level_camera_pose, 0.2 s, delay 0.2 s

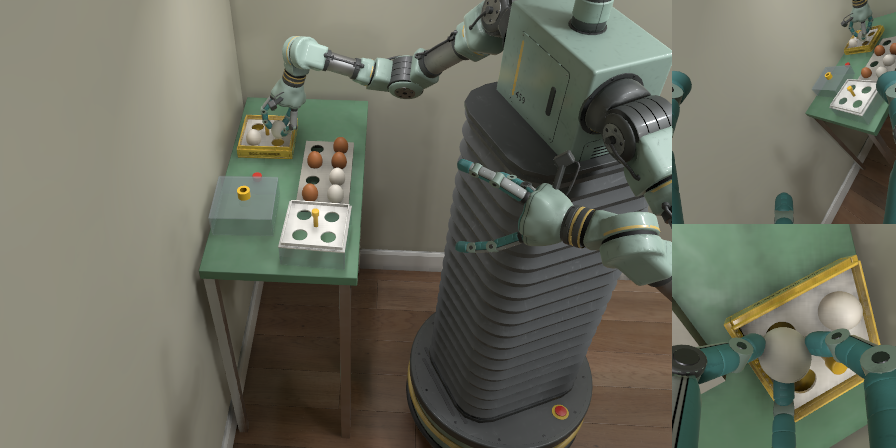R -169 1129 1503, -29 96 -2, -51 -14 85, 34, tips 0 -24 146, 23 13 146, -21 12 146. L 217 734 785, -76 21 61, 64 17 75, 142, tips 0 82 147, 71 -41 147, -71 -41 147. Base. Camera 1217, -1 71 70, 100 1 0
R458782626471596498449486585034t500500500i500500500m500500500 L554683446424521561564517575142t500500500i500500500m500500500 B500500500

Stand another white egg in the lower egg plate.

R456786628470596499450485585019t500507497i489494496m511495495
